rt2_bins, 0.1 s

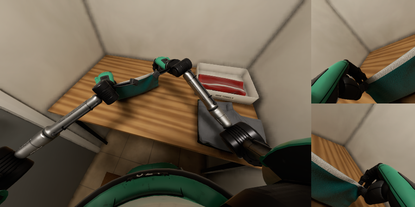R 610 -97 151, 40 16 -90, 84 32 43, 0, tips 18 45 122, 23 60 125, 3 58 125, -12 53 121, -28 56 109. L 521 144 151, 41 14 -90, -86 -28 -43, 0, tips 18 -46 122, 22 -60 127, 4 -56 126, -13 -49 121, -28 -52 109. Base. Head -7 49. Camera 101 -31 529, 59 -7 -80, -12 -99 -1

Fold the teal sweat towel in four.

0 124 126 122 127 131 128 255 128 128 128 128 128 128 128 128 128 128 128 128 128 128 128 124 126 122 127 131 128 255 128 128 128 128 128 128 128 128 128 128 128 128 128 128 128 128 128 128 128 128
